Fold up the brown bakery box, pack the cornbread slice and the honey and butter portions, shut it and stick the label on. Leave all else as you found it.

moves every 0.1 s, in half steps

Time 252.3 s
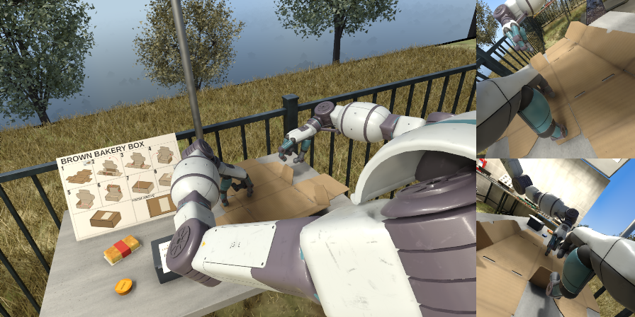C530 R537658511458588479421453460024t524528633i525589635m509555593e640609448 L483675483501600501410501456053t521492653i521392655m508446593e467621365

R494494486504500490500t501498500i500501500e530492504 L501496499t501498500i499499500
R491484466508500480500t500495502i499505502e552484506 L504458496t501496499i500505498
R491472452512500476500t497492507i498508507 L521424479506498491500t499492494i501510492
R494468446512500476500t495490513i497509511 L531414460510498482500t500489486i502512487
R494472444512500476500t498491515i498510516 L495464456508500480500t502489482i503510484
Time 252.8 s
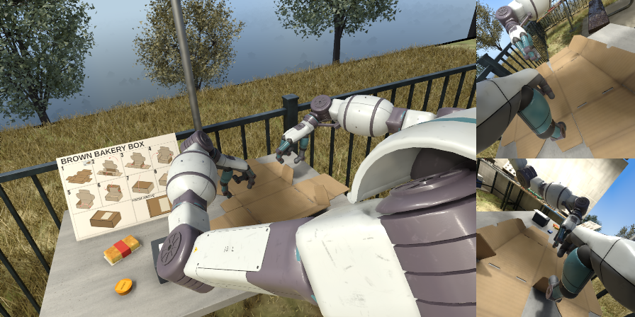C530 R536654504472595486415469457036t522520640i523597642m509555593e651606449 L486663480505600504411507455039t522483648i522402647m508446593e463622359

R489476448511500474500t500491512i499506511 L445512477505500486500t502493486i503509488
R490482453511500474500t503493507i500508507 L411552497t501496492i501503493
R487488456512500476500 L412562507500500494500t500495498i501503498
R484516456517500486500 L444542506t500494499i500502499m500500499
R480548458521500498500t500498500e515512493 Lt501487497i502510497m500500496
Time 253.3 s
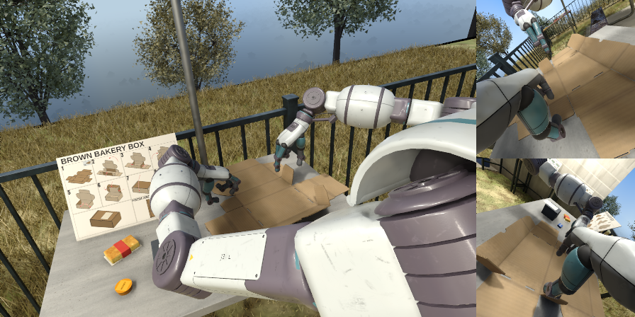C530 R535650493491600497411491456052t523510653i522608655m509555593e655599451 L471669478513599507412515455026t524474633i525410635m508446593e462622358

R475574456524500504500t499498500e517528486 L500502497500500503500t500501500i500501500m500500501
R473574462526500505500t498498500e515532484 L501500499t500501500i500501500m500500501
R471578461524500504500e510536484 Lt499505502i499496502
R473578465523500505500e508534483 Le494496497
R481568476516500504500 Lt500501500
